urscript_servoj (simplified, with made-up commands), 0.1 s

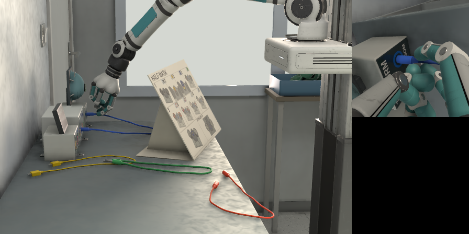R joints 28 70 64 24 21 -163, 756 -334 60, 45 -8 -89, -34 91 -25, 25, tips 0 31 92, 21 -7 146, 13 18 147, 7 -4 125, 18 3 107. Torso joints 850. Base. Camera 616 1827 515, -8 -97 -22, -100 8 1
servoj([0.4955, 1.2237, 1.1233, 0.4175, 0.3705, -2.8369])
rq_move(215)
set_thumb([0.000, 0.031, 0.092])
set_index([0.021, -0.007, 0.146])
set_middle([0.013, 0.018, 0.147])
set_ring([0.007, -0.004, 0.125])
set_little([0.018, 0.003, 0.107])
set_torso([0.850])
set_base([0.000, 0.000, 0.0000])

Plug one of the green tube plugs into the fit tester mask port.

servoj([0.4957, 1.2169, 1.1317, 0.4195, 0.3691, -2.8391])
rq_move(211)
set_thumb([0.000, 0.028, 0.099])
set_middle([0.012, 0.018, 0.147])
set_ring([0.008, -0.012, 0.116])
set_little([0.021, 0.007, 0.098])
set_base([0.000, 0.000, 0.0002])
